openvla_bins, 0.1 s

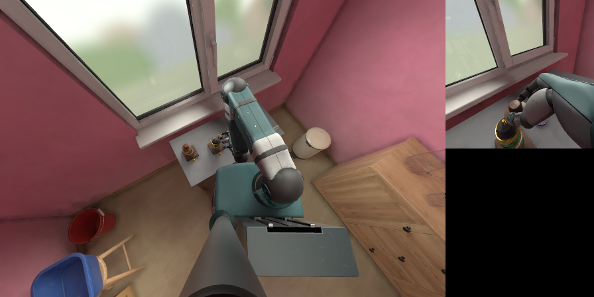R -12 -75 957, -71 -6 70, 40 -86 33, 15, tips 15 25 124, 15 65 125, 7 45 63. Camera 1023, 0 -36 -93

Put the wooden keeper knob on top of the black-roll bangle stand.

123 129 127 128 127 124 1 128 128 128 128 128 128 128 128 128
